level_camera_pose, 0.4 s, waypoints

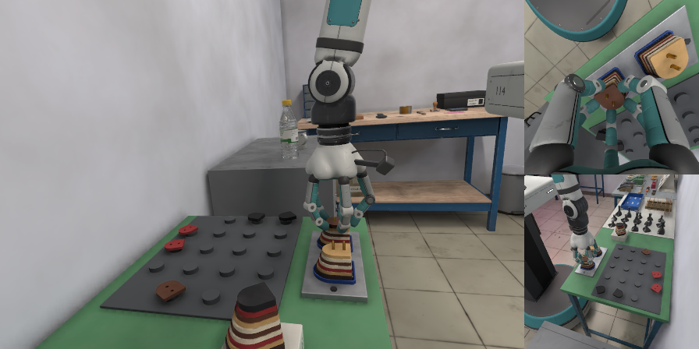R 121 245 543, 0 100 0, -97 0 23, 40, tips 0 -29 147, 27 -8 146, 16 22 146, -17 22 146, -27 -8 146. Base. Camera 303, -2 26 97, 100 9 0
R530561386500600500403500523040t500500500i500500500m500500500r500500500l500500500 B500500500

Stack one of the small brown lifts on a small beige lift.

R530561386500600500403501523048t500496500i503499500m502503500r499503500l497499500
